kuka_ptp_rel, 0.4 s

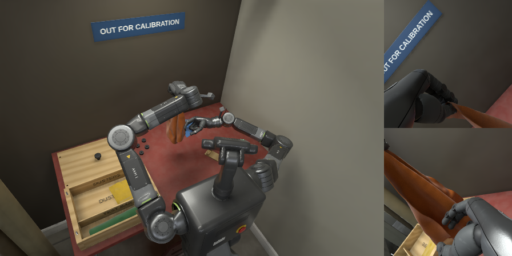R joints 54 64 -52 106 136 -38 20, 450 -137 1116, -28 93 -24, 96 29 0, 31, tips 15 24 124, 24 70 125, 6 70 126, -10 40 66, -21 39 59. L joints 118 6 -76 88 56 -91 63, 503 -82 1313, 44 5 -89, -88 24 -42, 0, tips 17 -41 125, 25 -51 126, 5 -48 126, -10 -43 56, -22 -42 51. Torso joints 321. Base. Camera -318 369 2026, 59 -41 -69, -49 -87 9

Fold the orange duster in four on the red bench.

R: PTP_REL {A1 0.55, A2 -1.06, A3 -1.68, A4 2.41, A5 -2.91, A6 2.96, A7 2.58}
R: GRIP(31.4)
